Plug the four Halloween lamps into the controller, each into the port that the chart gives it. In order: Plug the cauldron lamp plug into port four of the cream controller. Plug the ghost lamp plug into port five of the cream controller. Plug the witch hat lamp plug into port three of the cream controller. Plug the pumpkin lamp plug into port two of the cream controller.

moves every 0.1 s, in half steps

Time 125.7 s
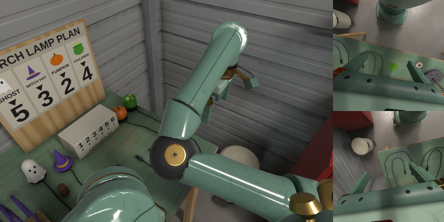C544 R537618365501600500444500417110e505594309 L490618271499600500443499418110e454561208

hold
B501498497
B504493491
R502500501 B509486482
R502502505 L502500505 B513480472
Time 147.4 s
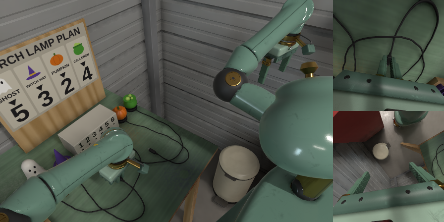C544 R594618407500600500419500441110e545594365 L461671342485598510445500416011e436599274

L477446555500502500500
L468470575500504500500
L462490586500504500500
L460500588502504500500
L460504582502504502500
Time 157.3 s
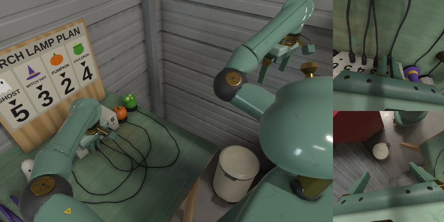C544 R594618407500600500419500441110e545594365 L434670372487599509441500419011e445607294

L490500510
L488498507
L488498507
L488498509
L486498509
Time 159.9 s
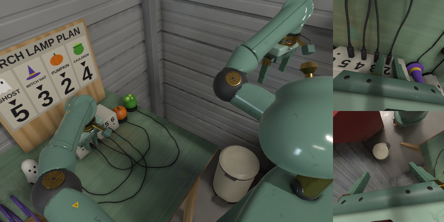C544 R594618407500600499419500441110e545594365 L431670375487599509441500419024e447609298

L504474496
L512454497502500500503
L528436495
L548426494500500500516e502446494
L566424497
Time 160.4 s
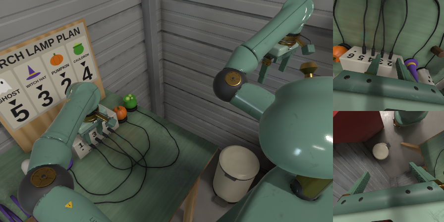C544 R594618407500600499419500441110e545594365 L438655374487599510441500419042e446600295

L578428498498500500540
L584434494498500498540
L574448494500500498538
L554466495
L532482498
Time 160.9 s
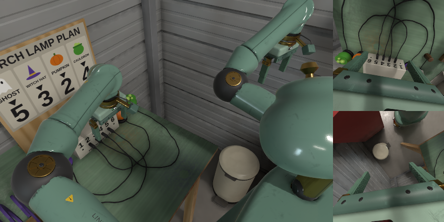C544 R594618407500600499419500441110e545594365 L456642372487599510441500419110e450588295

L512492499
hold
hold
hold
hold
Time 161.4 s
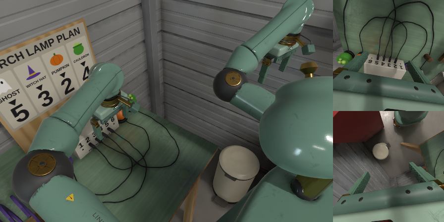C544 R594618407500600499419500441110e545594365 L457641372487599510441500419110e450588296

hold
hold
hold
hold
hold
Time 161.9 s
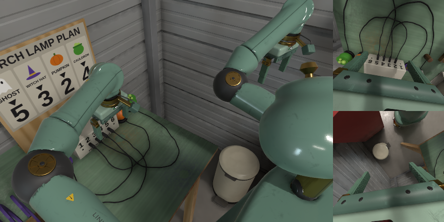C544 R594618407500600500419500441110e545594365 L457641373488599510441500419110e450588296

done
